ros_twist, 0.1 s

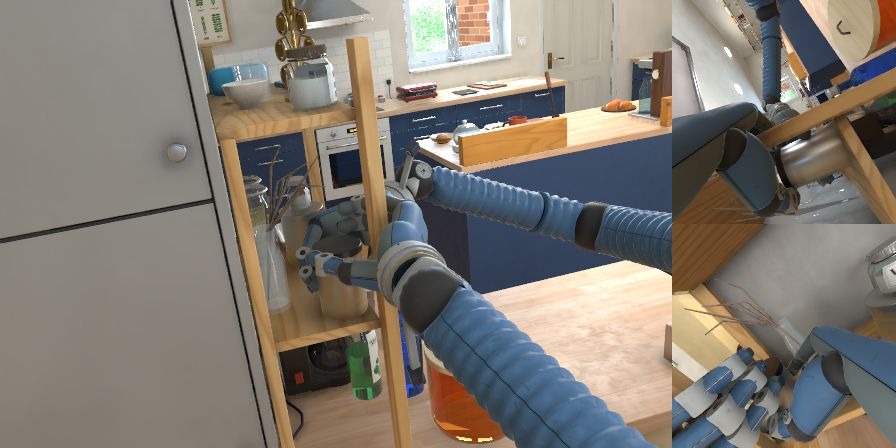R 599 -591 56, 30 88 -38, 95 -32 -1, 46, tips 27 24 198, 26 120 199, 11 71 101, -19 69 90. L 597 -574 121, 59 -81 -7, 80 59 -9, 67, tips 26 -27 198, 37 -129 200, 7 -110 197, -22 -116 194. Camera 761 302 480, -17 -92 -34, -96 23 -13

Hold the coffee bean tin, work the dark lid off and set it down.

right_twist: {linear: {x: 0.000, y: 0.000, z: 0.000}, angular: {x: 0.00, y: 0.00, z: 0.00}}
right_gripper: {position: 0.031}
right_thumb: {thumb_x: 0.000, thumb_y: 0.000, thumb_z: 0.000}
right_index: {index_x: 0.000, index_y: 0.000, index_z: 0.000}
right_middle: {middle_x: 0.000, middle_y: 0.000, middle_z: 0.000}
right_ring: {ring_x: 0.000, ring_y: 0.000, ring_z: 0.000}
left_twist: {linear: {x: 0.002, y: 0.000, z: 0.017}, angular: {x: 0.00, y: 0.00, z: 0.00}}
left_gripper: {position: 0.052}
left_thumb: {thumb_x: 0.000, thumb_y: 0.000, thumb_z: 0.000}
left_index: {index_x: 0.000, index_y: 0.000, index_z: 0.000}
left_middle: {middle_x: 0.000, middle_y: 0.000, middle_z: 0.000}
left_ring: {ring_x: 0.000, ring_y: 0.000, ring_z: 0.000}
